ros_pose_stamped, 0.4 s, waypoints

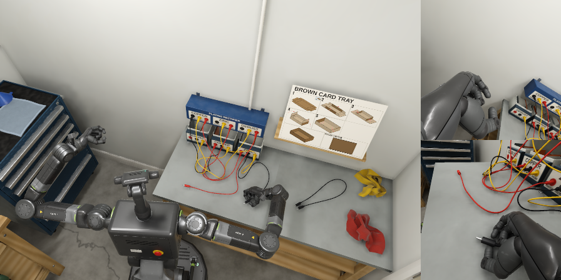R 290 -476 -4, -30 40 -87, 80 60 0, 10, tips 18 29 106, 18 64 107, 6 44 74, -10 40 66, -21 39 60. L 424 259 372, 30 -85 -42, -94 -34 0, 10, tips 17 -29 106, 18 -65 108, 6 -43 74, -10 -40 66, -21 -39 60. Base. Camera -468 -335 1602, 59 5 -81, 7 -100 -1
right_pose: {position: {x: 0.2896, y: -0.4757, z: -0.0038}, orientation: {x: -0.432, y: -0.864, z: -0.116, w: 0.229}}
right_gripper: {position: 0.0096}
right_thumb: {thumb_x: 0.0181, thumb_y: 0.0295, thumb_z: 0.1061}
right_index: {index_x: 0.0178, index_y: 0.0644, index_z: 0.1074}
right_middle: {middle_x: 0.0061, middle_y: 0.0438, middle_z: 0.0743}
right_ring: {ring_x: -0.0103, ring_y: 0.0399, ring_z: 0.0661}
right_little: {little_x: -0.0213, little_y: 0.0389, little_z: 0.0595}
left_pose: {position: {x: 0.4244, y: 0.2589, z: 0.3723}, orientation: {x: 0.689, y: -0.486, z: 0.439, w: 0.310}}
left_gripper: {position: 0.0095}
left_thumb: {thumb_x: 0.0173, thumb_y: -0.0294, thumb_z: 0.1062}
left_index: {index_x: 0.0175, index_y: -0.0648, index_z: 0.1077}
left_middle: {middle_x: 0.0058, middle_y: -0.0431, middle_z: 0.0743}
left_ring: {ring_x: -0.0096, ring_y: -0.0402, ring_z: 0.0662}
left_little: {little_x: -0.0210, little_y: -0.0390, little_z: 0.0595}
base: {forward: 0.0000, left: 0.0000, turn_left: 0.000}

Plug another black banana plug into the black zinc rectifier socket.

right_pose: {position: {x: 0.2883, y: -0.4756, z: -0.0071}, orientation: {x: -0.432, y: -0.864, z: -0.116, w: 0.231}}
right_gripper: {position: 0.0019}
right_thumb: {thumb_x: 0.0170, thumb_y: 0.0345, thumb_z: 0.1070}
right_index: {index_x: 0.0179, index_y: 0.0569, index_z: 0.1078}
right_ring: {ring_x: -0.0103, ring_y: 0.0400, ring_z: 0.0659}
right_little: {little_x: -0.0211, little_y: 0.0389, little_z: 0.0595}
left_pose: {position: {x: 0.4244, y: 0.2588, z: 0.3727}, orientation: {x: 0.689, y: -0.486, z: 0.439, w: 0.310}}
left_thumb: {thumb_x: 0.0176, thumb_y: -0.0291, thumb_z: 0.1061}
left_index: {index_x: 0.0171, index_y: -0.0650, index_z: 0.1076}
left_middle: {middle_x: 0.0057, middle_y: -0.0432, middle_z: 0.0746}
left_little: {little_x: -0.0207, little_y: -0.0389, little_z: 0.0595}
base: {forward: 0.0001, left: 0.0001, turn_left: 0.000}
